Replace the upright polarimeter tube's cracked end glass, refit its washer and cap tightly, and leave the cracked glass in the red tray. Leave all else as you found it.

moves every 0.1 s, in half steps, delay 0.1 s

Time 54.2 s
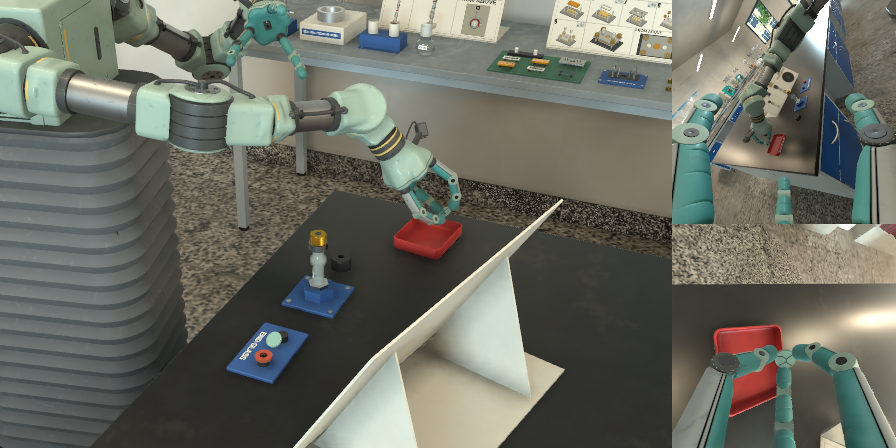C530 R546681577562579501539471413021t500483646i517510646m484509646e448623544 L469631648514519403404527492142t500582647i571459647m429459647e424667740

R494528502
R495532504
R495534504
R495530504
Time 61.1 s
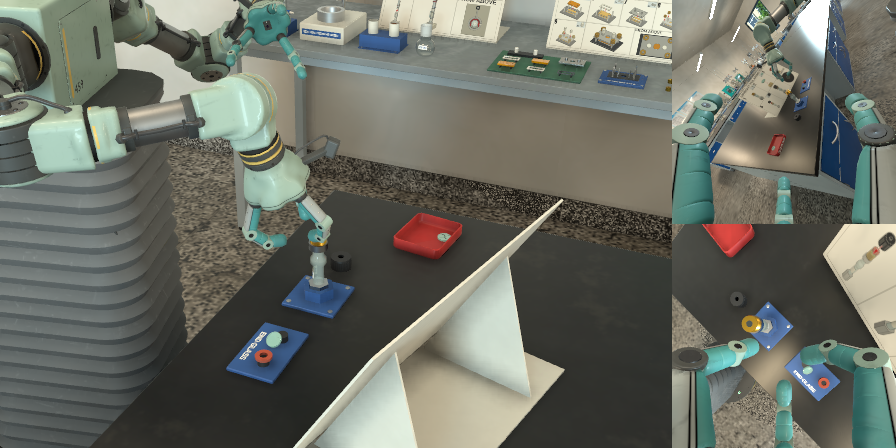C530 R484659513530592524480531407045t500464638i524513633m476514633e395611487 L469631648514519403404527492142t500582647i571459647m429459647e423667740

R466594454529540513500t500508496
R477604463528540511500t500504500m500499500
R481600470526536509500t500498502i495497497m505497497
R485590475519528507500t500494501i499500500m501500500
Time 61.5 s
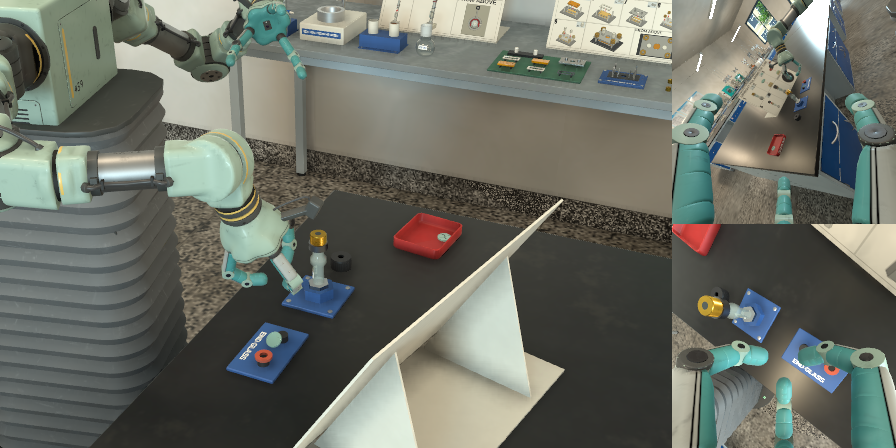C530 R479674505530590532458543420036t500473633i522512633m478512633e389619485 L469631648514519403404527492142t500582647i571459647m429459647e423667740

R486570481512520505500t500503499
R490550488
R493532492
Rm499500500
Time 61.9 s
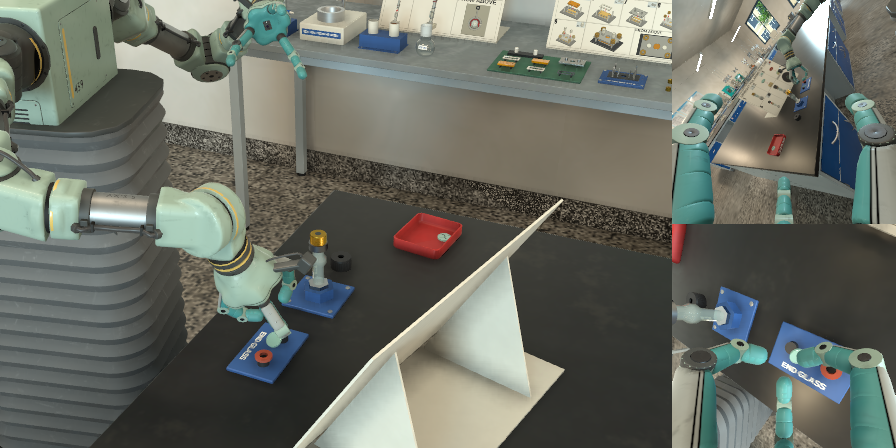C530 R477685502531588535449547428033t500474633i521512632m479512632e388623485 L469631648514519403404527492142t500582647i571459647m429459647e423667740

hold
hold
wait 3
R500496506
hold
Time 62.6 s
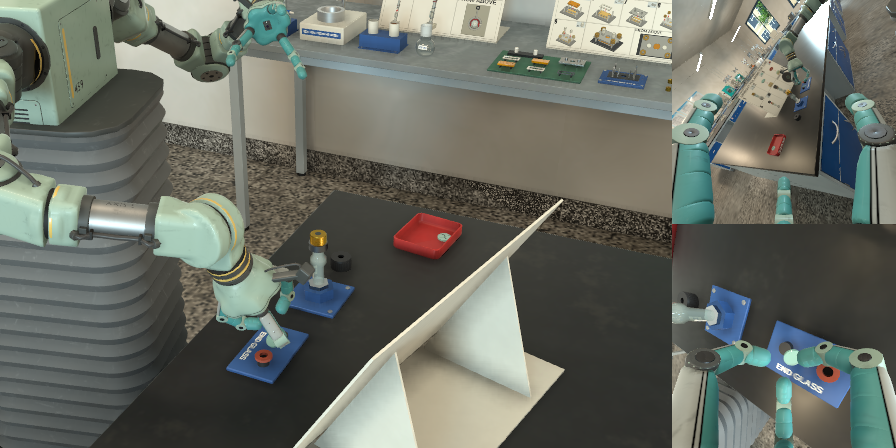C530 R477687501531588535448547428033t500476633i521512632m479512632e388624485 L469631648514519403404527492142t500582647i571459647m429459647e423667740

hold
hold
hold
R498506501499500498500
R498514501496498495500
